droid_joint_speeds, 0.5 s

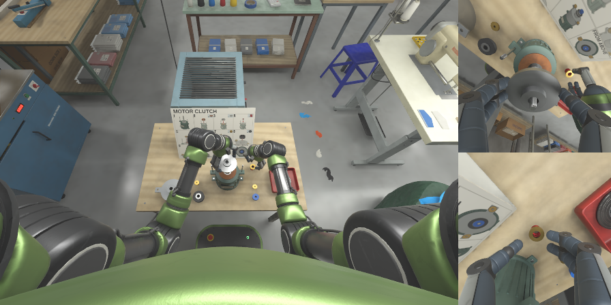R joints -5 -1 87 33 -62 121, 492 -129 812, 0 0 -100, -57 -82 0, 37, tips 0 -28 145, 12 27 147, -12 27 147. L joints -21 -2 112 25 -78 158, 435 13 958, -14 -12 -98, 66 -75 -1, 74, tips 0 46 145, 12 -44 146, -12 -47 147. Torso joints 729. Base. Head 0 63. Camera 97 0 1714, 45 0 -89, 0 -100 0

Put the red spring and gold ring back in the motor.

[0.00, 0.00, 0.00, 0.00, 0.00, 0.00, 0.70, 0.000, 0.000, 0.000, 0.000, 0.000, 0.000, 0.000, 0.000, 0.000, 0.02, -0.05, -0.12, 0.00, 0.19, 0.10, 0.53, 0.000, 0.000, 0.000, 0.000, 0.000, 0.000, 0.000, 0.000, 0.000, 0.000, 0.000, 0.000, 0.000, 0.00, 0.00]
